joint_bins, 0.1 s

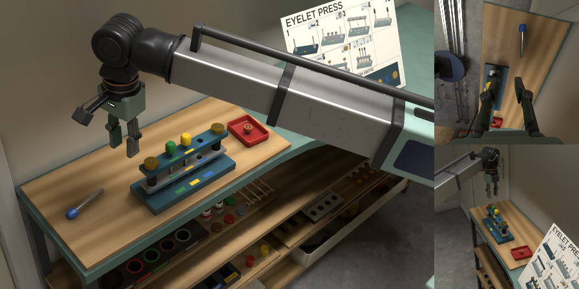R joints -31 96 154 154 1 -96 -72, 706 392 171, 0 2 -100, 97 22 0, 32. Torso joints 641. Camera 59 795 842, 53 -54 -66, -67 -74 7

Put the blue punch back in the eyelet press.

122 125 134 134 116 124 132 84 128
